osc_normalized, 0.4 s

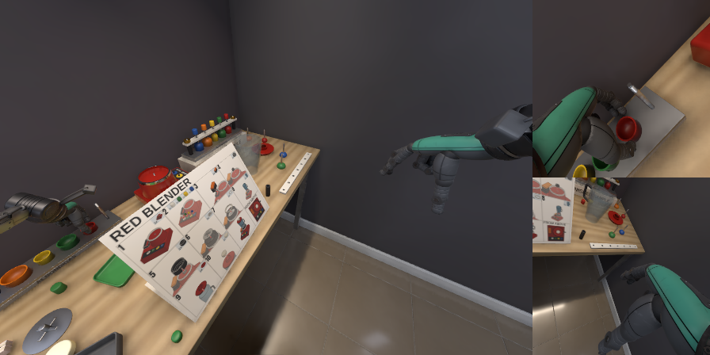R 380 -292 330, -1 0 -100, 97 26 0, 96, tips 15 -12 123, 23 106 124, 6 106 125, -10 40 66, -21 39 60. L 488 630 53, 1 -1 -100, -69 -72 0, 48, tips 15 -17 124, 23 -78 125, 6 -83 125, -10 -40 64, -21 -40 58. Base. Head 0 36. Camera 110 0 573, 78 0 -63, 0 -100 0

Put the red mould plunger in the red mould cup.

[0.000, 0.000, 0.000, 0.000, 0.000, 0.000, -1.00, 0.000, 0.000, 0.000, 0.000, 0.000, 0.000, 0.000, 0.000, 0.000, 0.000, 0.000, 0.000, 0.000, 0.000, 0.000, 0.079, -0.059, 0.241, 0.000, 0.000, 0.000, -0.15, -0.006, 0.070, 0.006, 0.005, -0.042, 0.000, 0.000, -0.015, 0.006, 0.000, 0.000, 0.029, -0.004, 0.009, 0.022, 0.000, 0.000, 0.000, 0.000, 0.000]
